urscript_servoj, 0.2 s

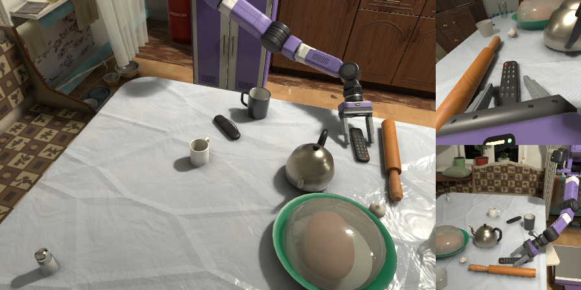R joints -88 58 41 40 101 52 59, 680 727 19, 77 30 -56, 36 -93 0, 78. Torso joints 311. Camera 1710 479 877, -69 -19 -70, -28 96 2
servoj([-1.5403, 1.0060, 0.7192, 0.6917, 1.7643, 0.9091, 1.0261])
rq_move(74)
set_torso([0.311])

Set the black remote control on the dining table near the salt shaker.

servoj([-1.5460, 1.0003, 0.7241, 0.7078, 1.7728, 0.9057, 1.0198])
rq_move(167)
